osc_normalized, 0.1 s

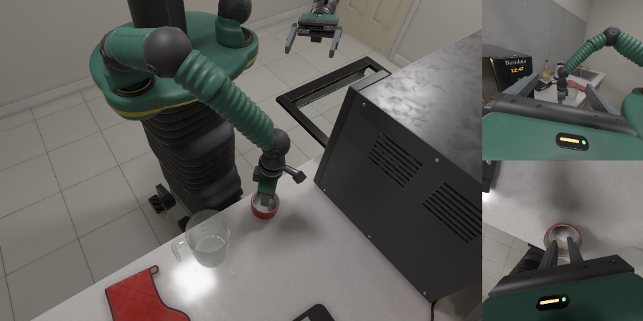R 523 -55 62, 0 0 -100, 58 -81 0, 23. L 378 205 398, 51 -86 -7, -86 -50 -13, 110. Camera 823 -429 871, -45 40 -80, 64 76 2

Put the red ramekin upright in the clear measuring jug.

[0.000, 0.002, -0.016, 0.000, 0.000, 0.000, 0.58, 0.000, 0.000, 0.000, 0.000, 0.000, 0.000, -1.00]
